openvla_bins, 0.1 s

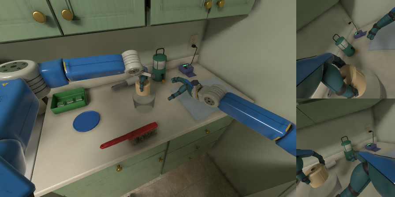R 114 -50 651, -84 22 49, 24 -67 71, 96, tips 15 -31 112, 21 124 112, 4 124 113. L -25 -80 680, 1 67 74, -19 73 -65, 69, tips 15 -4 125, 21 -89 125, 4 -87 125. Base. Camera 587, 0 -72 -69

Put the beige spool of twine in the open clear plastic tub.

128 128 128 128 128 128 255 128 128 128 128 128 128 128 128 128 129 134 131 128 129 129 146 128 128 128 128 128 128 128 128 128 128 128 128
